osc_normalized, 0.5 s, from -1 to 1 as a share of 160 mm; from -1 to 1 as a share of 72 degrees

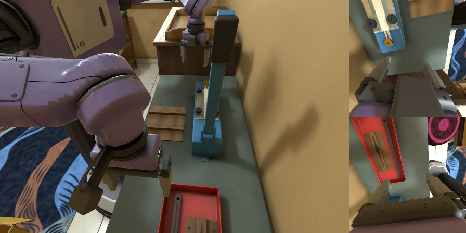R 482 -328 196, 0 0 -100, -96 -29 0, 94. L 392 259 169, 1 0 -100, -100 6 -1, 91. Base. Camera 624 -451 524, -32 67 -67, 91 40 -4

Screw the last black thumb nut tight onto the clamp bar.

[0.000, 0.000, 0.000, 0.000, 0.000, 0.000, -1.00, -0.057, 0.097, 0.037, -0.003, -0.004, 0.179, -1.00, 0.000, 0.000, 0.000]
